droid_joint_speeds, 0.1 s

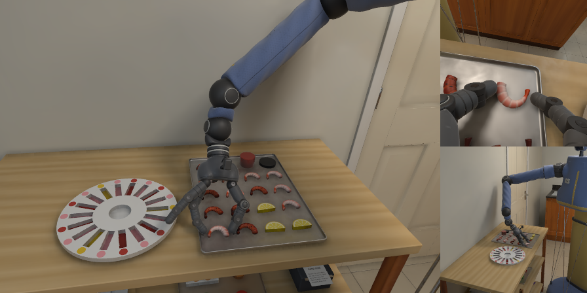R joints 76 45 -116 99 -36 29 104, 573 -113 30, -36 65 -66, 80 59 14, 93, tips 0 -35 176, 15 125 156, -15 36 178. Torso joints 936. Base. Camera 343 381 567, 37 -79 -49, -89 -45 3

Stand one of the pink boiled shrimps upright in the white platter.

[-0.08, 0.00, 0.04, -0.13, 0.02, 0.32, -0.03, 0.39, 0.000, 0.000, 0.000, 0.000, 0.000, 0.000, 0.000, 0.000, 0.000, 0.000, 0.000, 0.000, 0.00]
